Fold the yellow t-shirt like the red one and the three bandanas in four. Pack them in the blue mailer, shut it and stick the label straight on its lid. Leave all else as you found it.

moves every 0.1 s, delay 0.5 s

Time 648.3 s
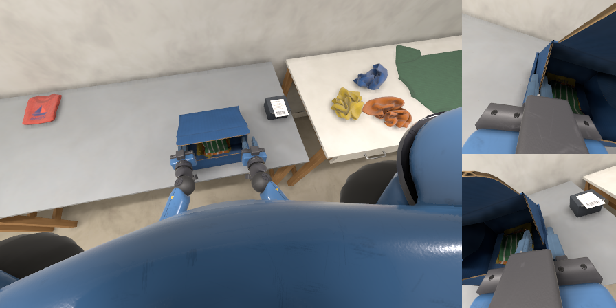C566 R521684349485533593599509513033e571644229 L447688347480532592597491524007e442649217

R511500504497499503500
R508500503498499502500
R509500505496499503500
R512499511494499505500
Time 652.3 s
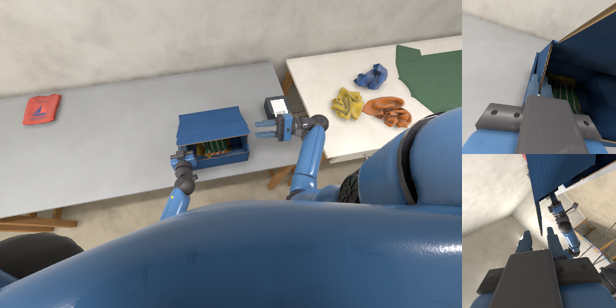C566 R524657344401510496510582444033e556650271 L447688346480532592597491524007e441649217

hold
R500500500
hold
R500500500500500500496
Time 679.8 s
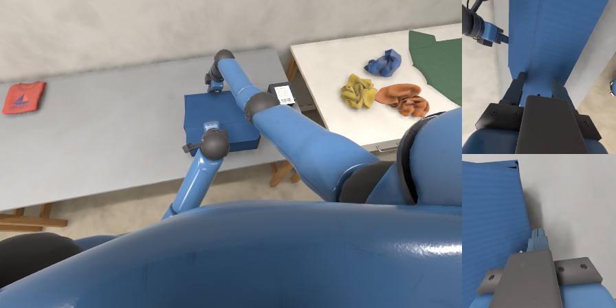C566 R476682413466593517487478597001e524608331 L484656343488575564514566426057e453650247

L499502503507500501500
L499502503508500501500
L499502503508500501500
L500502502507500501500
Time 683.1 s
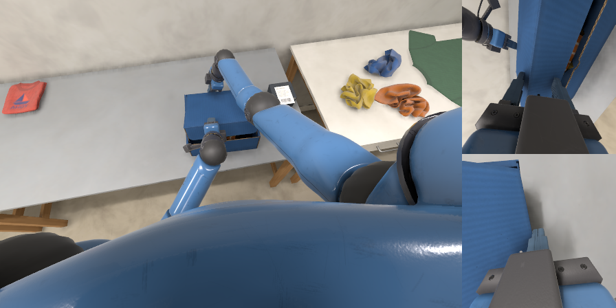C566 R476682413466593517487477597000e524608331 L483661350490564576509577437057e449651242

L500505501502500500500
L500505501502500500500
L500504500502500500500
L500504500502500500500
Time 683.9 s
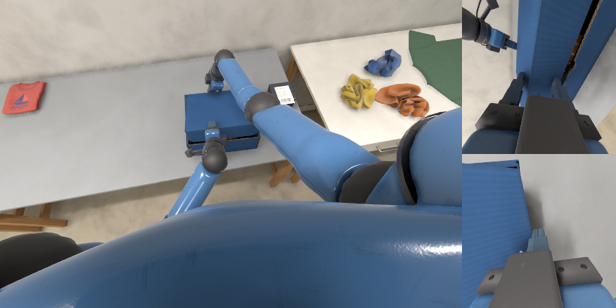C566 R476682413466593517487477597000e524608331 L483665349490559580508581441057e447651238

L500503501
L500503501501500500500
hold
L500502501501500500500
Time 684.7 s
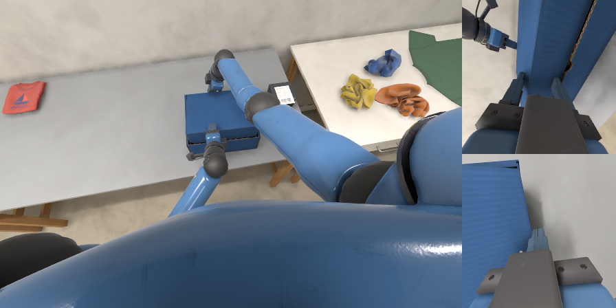C566 R476682413466593517487477597000e524608331 L483668348489555583507584446057e445651235

L500500500496500499500
L500500499493500499500
L500500499490500499500
L500499499488500498500
L500499499487500498500
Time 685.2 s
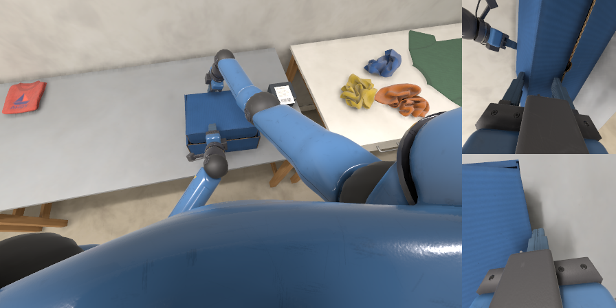C566 R476682413466593517487477597000e524608331 L483668348489554583507584446057e445651235

L501500498487500498500
L500500497487500498500
L500501496486500498500
L500502497486500499500
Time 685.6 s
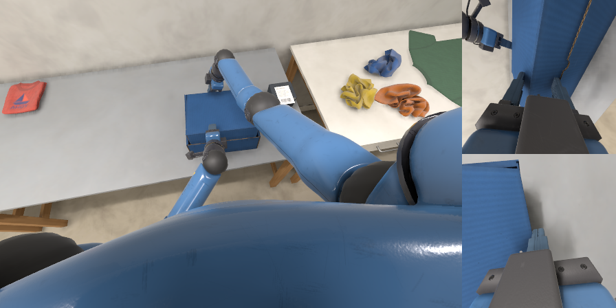C566 R476682413466593517487477597000e524608331 L484668347490563577508578438057e447651238

L501503497487500499500
L501504497487500498500
L500505497488500498500
L500505498490500499500
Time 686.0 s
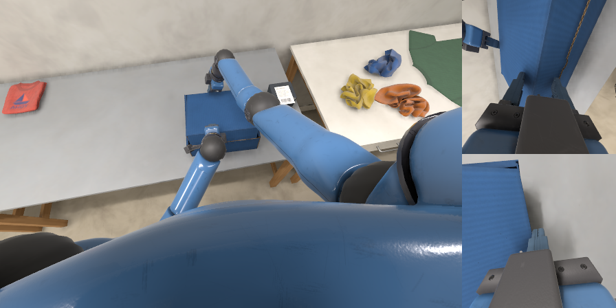C566 R476682413466593517487478597000e524608331 L484668347492575566510566426057e451651244

L500506498492500499500
L500506499494500499500
L500506499496500499500
L500505499497500500500
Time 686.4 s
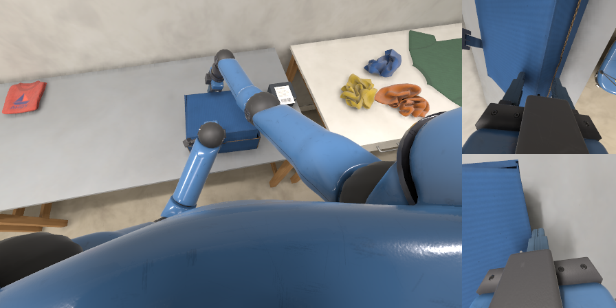C566 R476682413466593517487478597001e524608331 L484669345494588547512547413057e454649252

L500506499498500500500
L500506499498500500500
L500506499498500499500
L500506499
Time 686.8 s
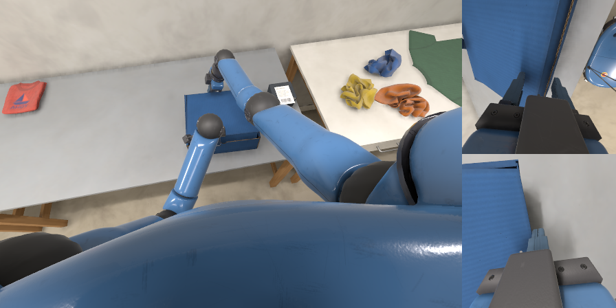C566 R476682413466593517487478597001e524608331 L484671344496593536512536407057e456648257

L500506499499499500500
L500506499
L500506500
L500505500
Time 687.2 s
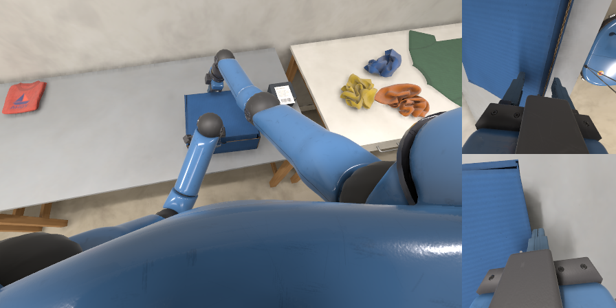C566 R476682413466593517487478597001e524608331 L484674344496594533512533406057e456648258

L500504500
L500503500
L500502500
hold
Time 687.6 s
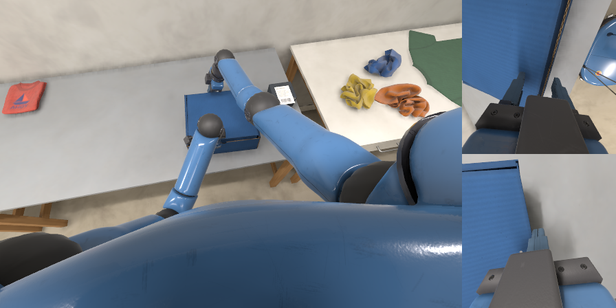C566 R476682413466593517487478597001e524608331 L484676344496595531513531406057e455648257

hold
hold
L500501500
hold
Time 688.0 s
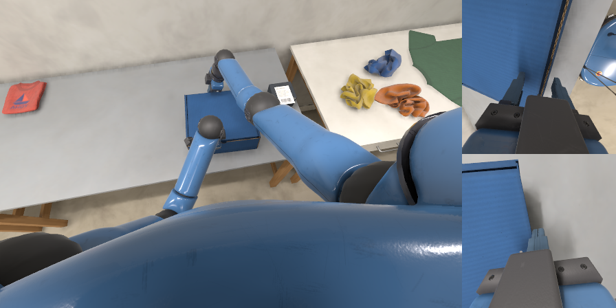C566 R476682413466593517487478597001e524608331 L484678344496595531513531406057e455648257

L500502500
L500503500
hold
L500502500
hold
L500502500
L500502500
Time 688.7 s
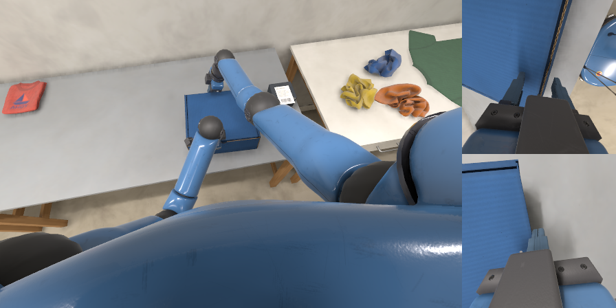C566 R476682413466593517487478597001e524608331 L484679344496595531513531406057e455648256

L500502500
L500502500
L500502500
hold
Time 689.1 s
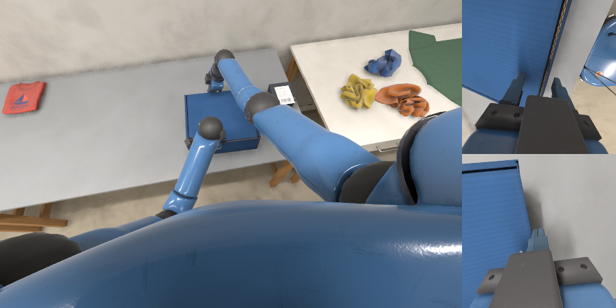C566 R476682413466593517487478597001e524608331 L484680344496595531513531406057e455648256

hold
hold
hold
hold
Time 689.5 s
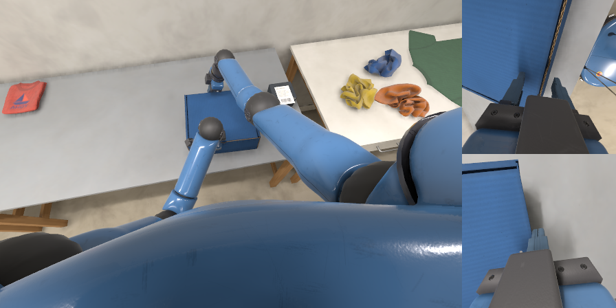C566 R476682413466593517487478597001e524608331 L484680344496595531513531406057e455648256

R500497502500500500529 L500500500
R500493504 L500498500
R502485505 L500494500
R505478505 L500490500
R511474502501500499500 L499486500
R517472500503501498500 L498484499
R523476497505501498500 L497484499
R526481496506501499500 L495486499
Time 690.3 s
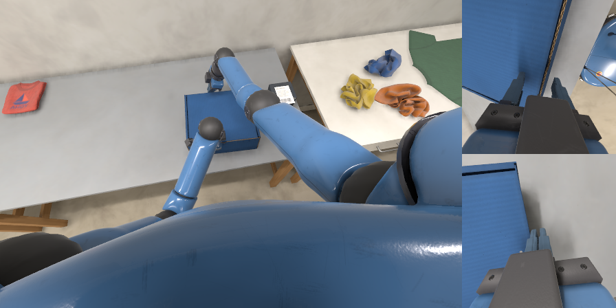C566 R476680414466593517487478597013e524606331 L484680344496595531513531406057e455648256

R530487495507501499500 L493489499
R531491493507501499500 L492492499
R532494492507501499500 L490493498
R532495491507501500500 L490494498
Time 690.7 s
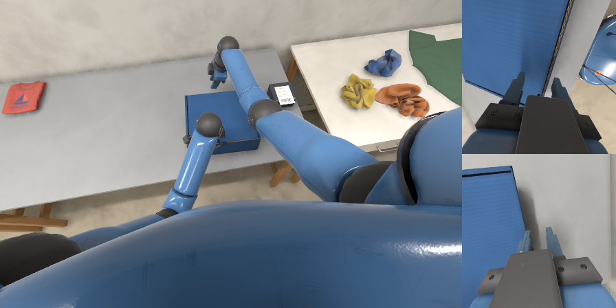C566 R482668415468593520487475596030e527612329 L483674343496595531513531406057e455648257

R532495491506501500500 L490494498
R531496491506500499500 L490495498
R531497491506500499500 L489496498
R532497490506501500500 L489495499
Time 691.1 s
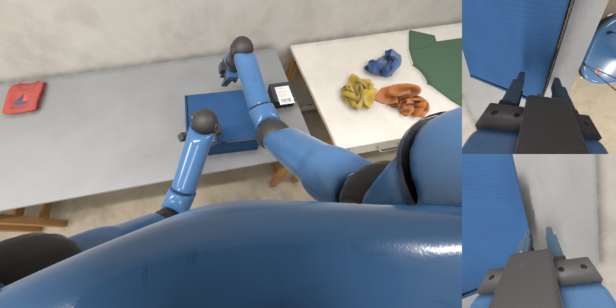C566 R495663412470590530488465593030e533624320 L480669343496595531513531406057e455648258

R532497490506501500500 L488495499
R531499490507501499500 L488496499
R531500489508501499500 L487497500
R532501489508502499500 L486497500
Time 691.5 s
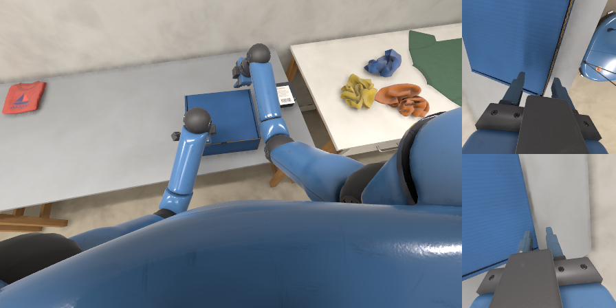C566 R509661408471587540489456589030e540633312 L475667342496595531513531406057e454648258

R531502489508502499500 L485497501
R531502488508501499500 L485498502
R531503488508501499500 L485498502
R531504488508502498500 L484497502
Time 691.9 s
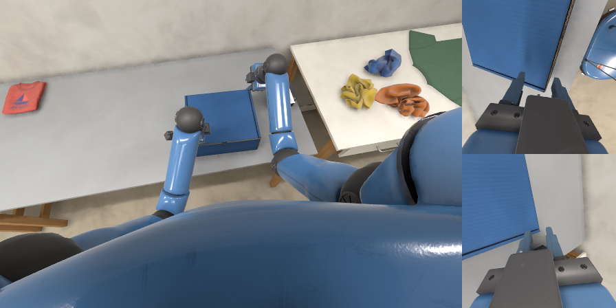C566 R521660404472583547490448585030e547639302 L471665342496595531513531406057e452648257

R530504488509502498500 L483497503
R530504488509501499500 L483498504
R531506489509501499500 L483499503
R531507490510502498500 L483499503
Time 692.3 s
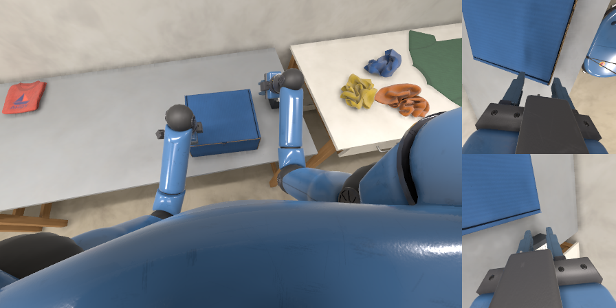C566 R537661399474576559491437577030e552645291 L464664343496595531513531406057e451649257

R530508489510502498500 L482499504
R529510489509502499500 L481500504
R528512490508502499500 L482500504
R527515491508501499500 L483500505
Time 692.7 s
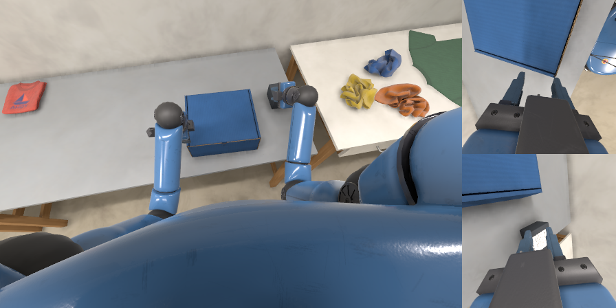C566 R549662394476569568491429570030e554649279 L457663344496595531513531406057e449648258

R523516492508501499500 L484500505
R519515494507502499500 L486500504
R512512497505502499500 L490500502
R507508498504501499500 L494499501
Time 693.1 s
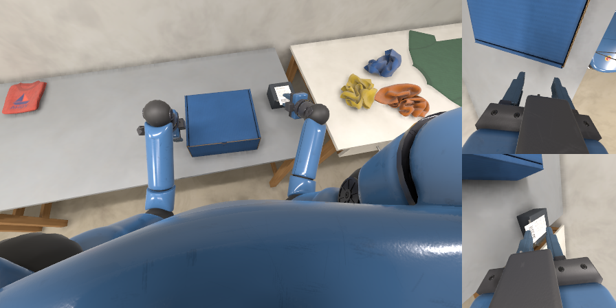C566 R564667389480558579491419558030e554650268 L448663346496595531513531406057e447648259

hold
L499500500
L500500500
hold
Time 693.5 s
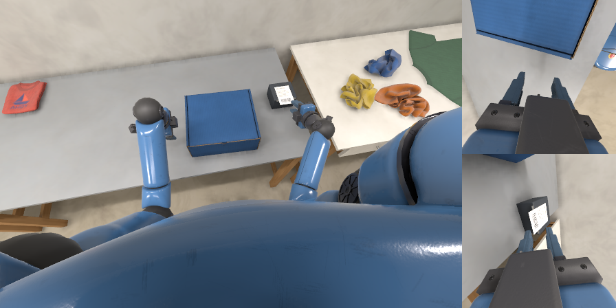C566 R573673386482549585491413548030e553651262 L442663348496595531513531406057e446648260

hold
R500500500500500502500
R500500500499502504500
R500500501499504507500
R500500501499506511500
R500500501498507514500
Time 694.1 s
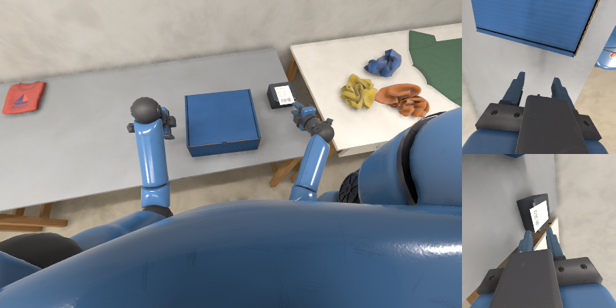C566 R574675385483547587491412546030e553651261 L441663348496595531513531406057e445648261

R500500502498508515500
R500500502498508516500
R500500501498508516500
R500501501498509516500
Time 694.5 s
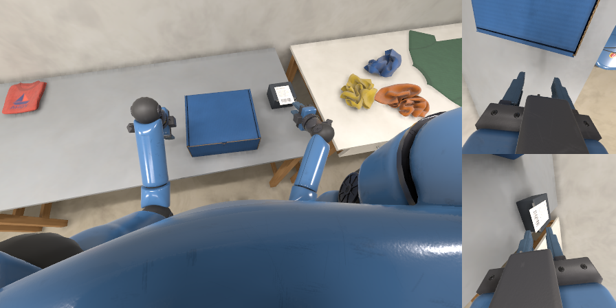C566 R574675386483547587497412547030e553651261 L441663348496595531513531406057e445648261

R500501501498509516500
R500501501499508515500
R500501502499508515500
R500501502498508516500
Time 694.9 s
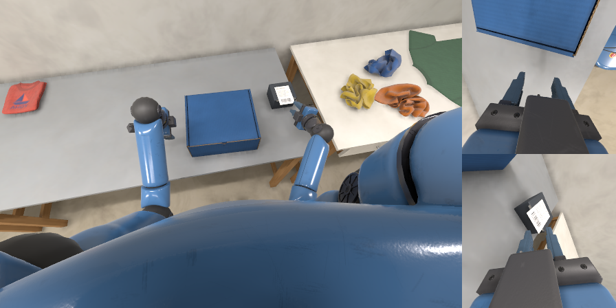C566 R574675386483546587519415548030e553651261 L441663348496595531513531406057e445648261

R500500502498508516500
R500501501498508516500
R500501501498507517500
R500501501499507517500
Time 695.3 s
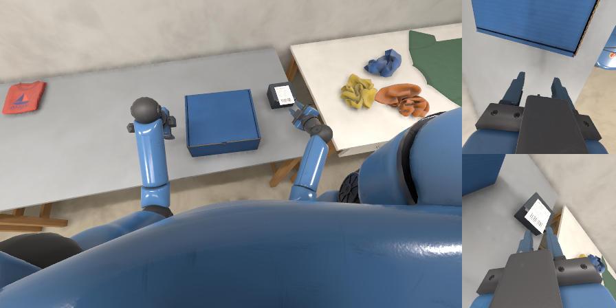C566 R574675387483544588546424546030e553651261 L441663348496595531513531406057e445648261

R500501501499507516500
R499502501499507516500
R500501502499507516500
R500502501498507517500
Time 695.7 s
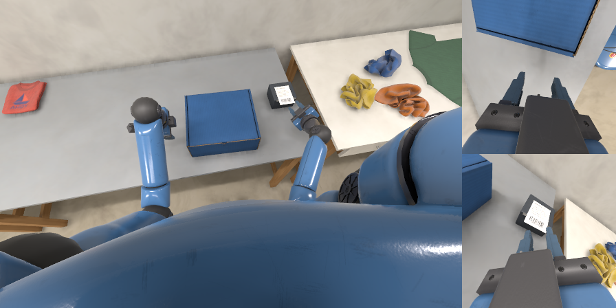C566 R574676388484542589570442540030e553651261 L441663348496595531513531406057e445648261

R500502501498507517500
R500502502499507516500
R500501502499507516500
R500502501499507517500
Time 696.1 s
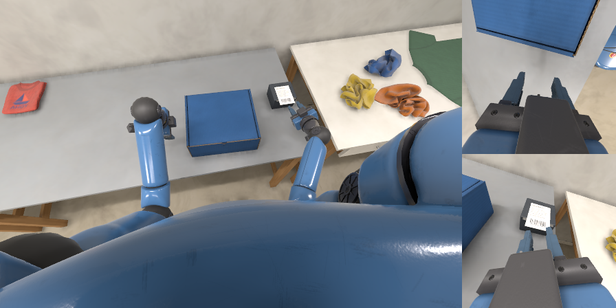C566 R574677388483539590587463532030e553651262 L441663348496595531513531406057e445648261

R500502501499506517500
R499502502499505517500
R499502502499505517500
R500502502500506517500
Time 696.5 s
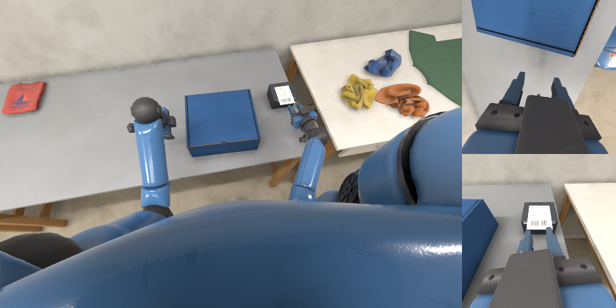C566 R574678389483537591596487523030e553651262 L441663348496595531513531406057e445648261

R500502502500506517500
R500503502500505517500
R500503502500505517500
R500503502499506517500
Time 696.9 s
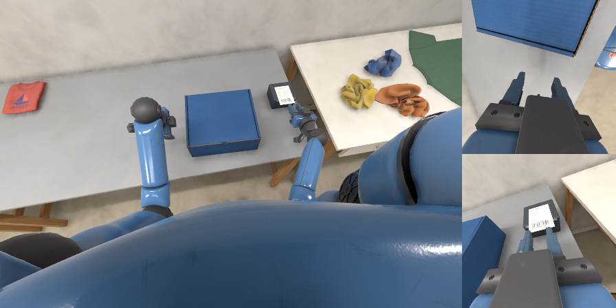C566 R574679390482534592598513514030e553651262 L441663348496595531513531406057e445648261

R500503502499505517500
R500503502500505517500
R500503502500505517500
R499503503500505517500
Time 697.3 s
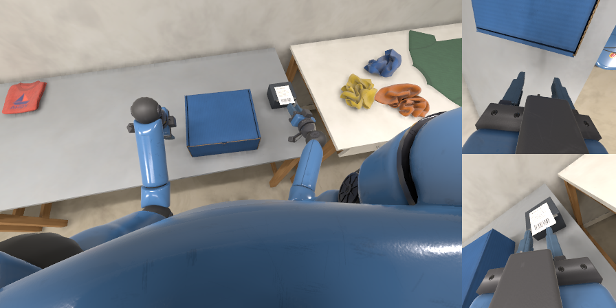C566 R574680391482530594592539506030e554651263 L441663348496595531513531406057e445648261

R499503503500504518500
R499504503500503518500
R500504503500503518500
R500504503501503517500
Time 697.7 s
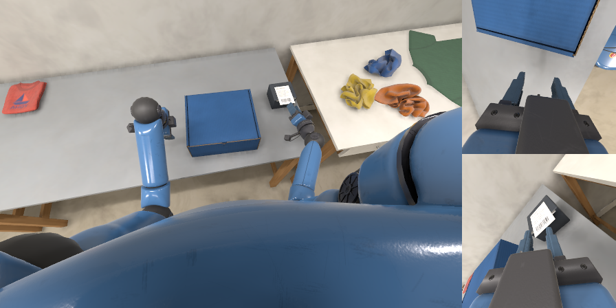C566 R574681392482526595581559499030e554651264 L441663348496595531513531406057e445648261

R500504503501503517500
R499504503500503518500
R499504503500503518500
R499504503500503516500
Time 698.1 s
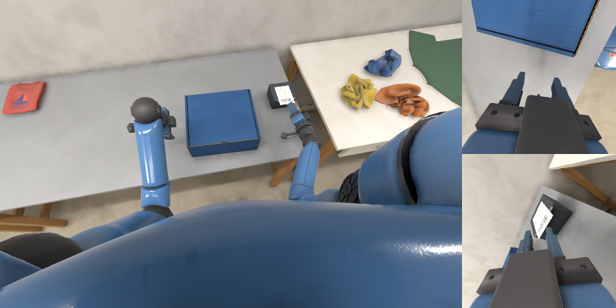C566 R574683393482521596559580494030e555651265 L441663348496595531513531406057e445648261

R500503503500503513500
R500502503501502509500
R500501501501501506500
hold
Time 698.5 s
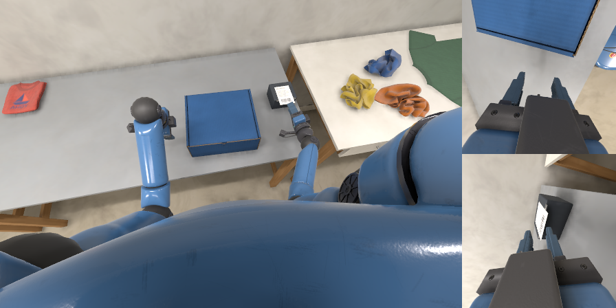C566 R573685395481515597535593492030e556650268 L441663348496595531513531406057e445648261

R500500500
hold
hold
R500500500500500500497
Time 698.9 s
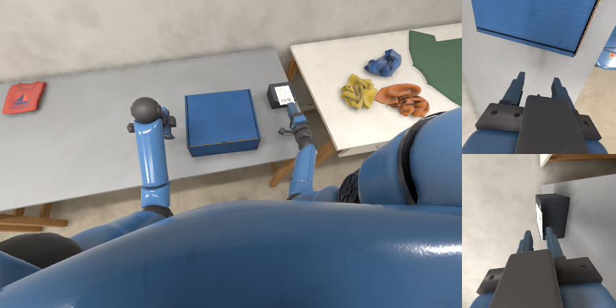C566 R573686396483511598515599492030e556650270 L441663348496595531513531406057e445648261

hold
R500501502500500501500
R500501504501500503500
R500501505501500503497
R500501505501500503500
R499501505501500503500
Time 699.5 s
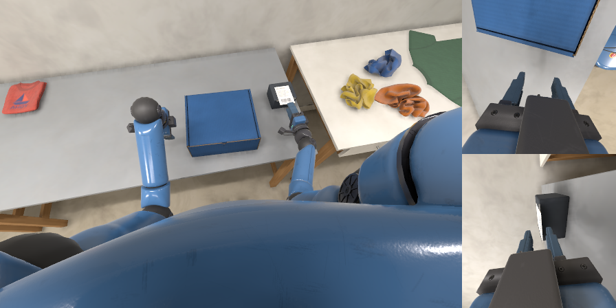C566 R573687396483510598512599492030e556650270 L441663348496595531513531406057e445648261

R499501505501500503500
R499501505501500503500
R499501505501500503500
R499501505501500502500
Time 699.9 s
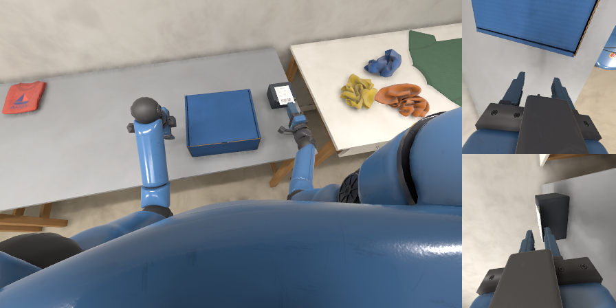C566 R573687398482509598509599493024e557650272 L441663348496595531513531406057e445648261

R500500506501500501500
R500500506
R499500505
R499501505500501501500
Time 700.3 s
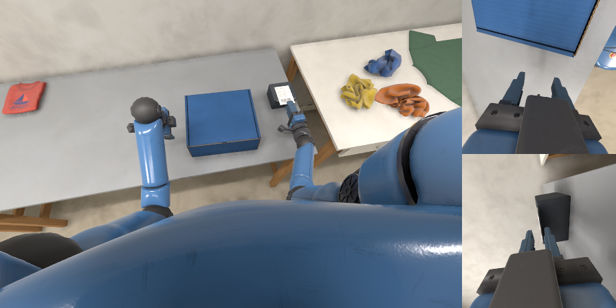C566 R573688400482506598504600494024e558649275 L441663348496595531513531406057e445648261

R499500505
R499500505501500501500
R499500504
hold
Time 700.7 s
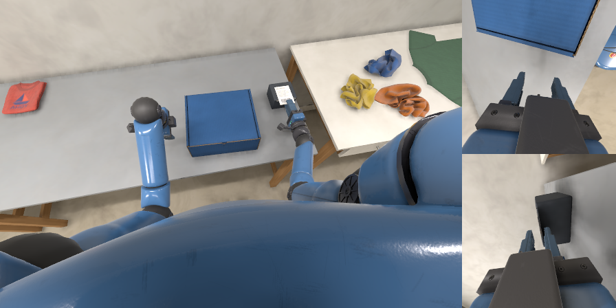C566 R573688403482505598502600496024e559649278 L441663348496595531513531406057e445648261

hold
R500499500
hold
hold
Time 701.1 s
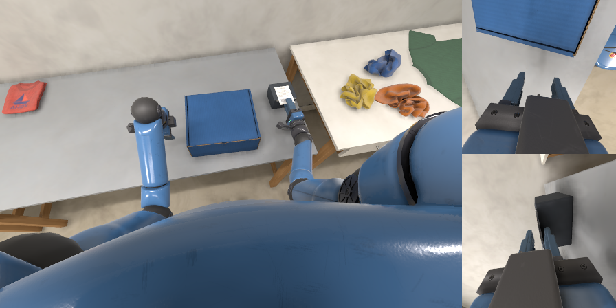C566 R572688405483504598501600497024e560648281 L441663348496595531513531406057e445648261

R500500500500500500496
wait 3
R500499500500500500496
R500499500500500500496
R500500500500500500496
R500500500500500500496
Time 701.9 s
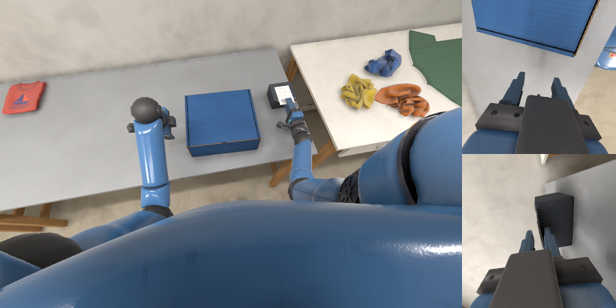C566 R572688405483504598501600496024e560648281 L441663348496595531513531406057e445648261

R500500500500500500497
R500500500500500500497
hold
R500499499500500500497
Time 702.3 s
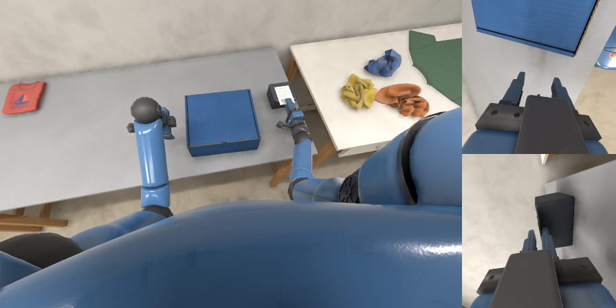C566 R572688406482504598501600496013e560648281 L441663348496595531513531406057e445648261

hold
hold
hold
hold
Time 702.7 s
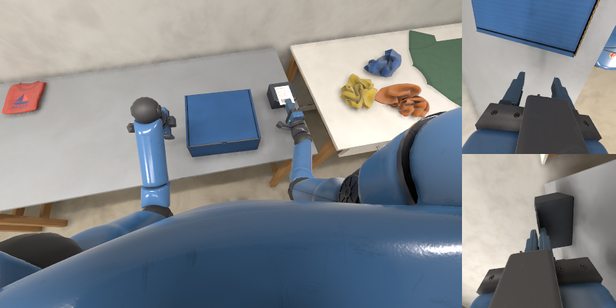C566 R572688406482504598501600496007e560648281 L441663348496595531513531406057e445648261

hold
hold
hold
hold
hold
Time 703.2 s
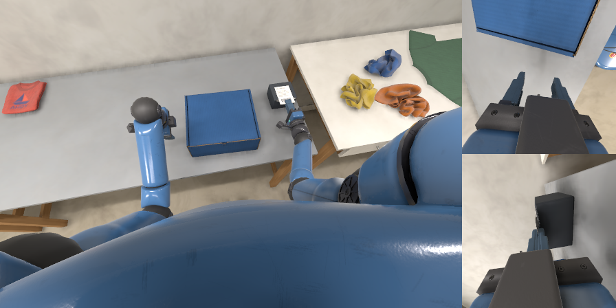C566 R572688405483504598501600496000e560648281 L441663348496595531513531406057e445648261

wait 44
R500499498
R500498497
R501498495
R501497494
R501496495
R501496496
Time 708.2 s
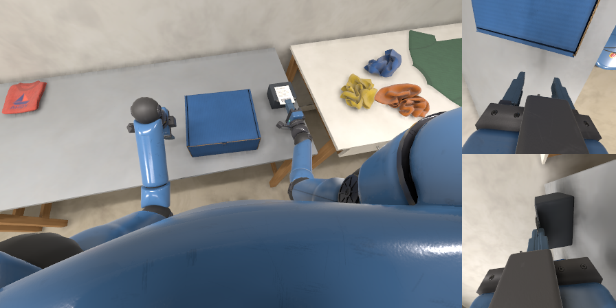C566 R572688405483504598501600496000e560648281 L441663348496595531513531406057e445648261

R501496497
R501497496
R501497496499500500500
R500497496
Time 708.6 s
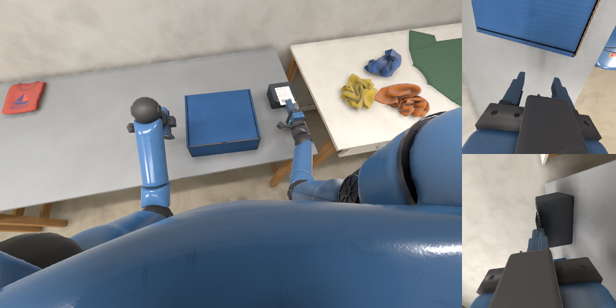C566 R572687404483504598501600496000e559648279 L441663348496595531513531406057e445648261

R501496496
R501496496
R501496496
R500497497
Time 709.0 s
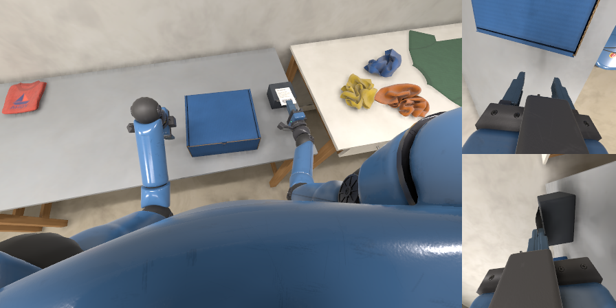C566 R573686402483504598501600496000e559649277 L441663348496595531513531406057e445648261

R500497498
R500498498
R500499499499500500500
hold
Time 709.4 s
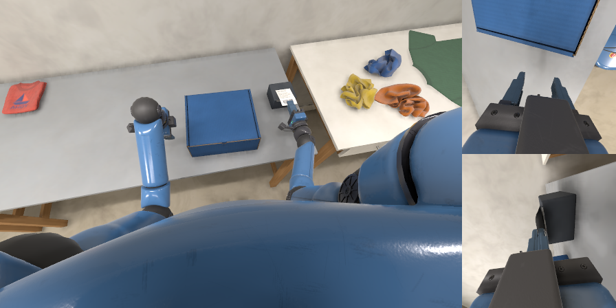C566 R573685401483505598501600495000e558649275 L441663348496595531513531406057e445648261

R500500500
hold
R500499499
R500497499
